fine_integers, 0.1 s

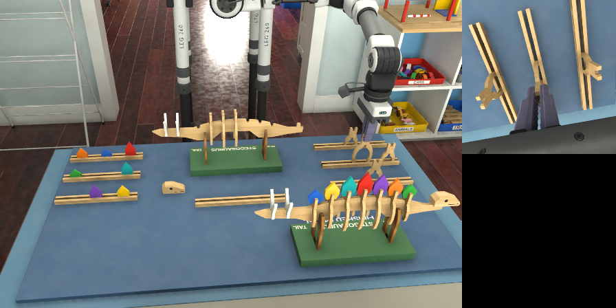R 656 361 114, 0 0 -100, -100 0 0, 5. Base. Camera 1569 -99 739, -81 7 -59, 8 100 1
65599,36089,11434,-22233,22148,13,535,0,0,0

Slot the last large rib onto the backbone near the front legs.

65580,35590,15034,-21246,23097,10,33,-1,-4,1
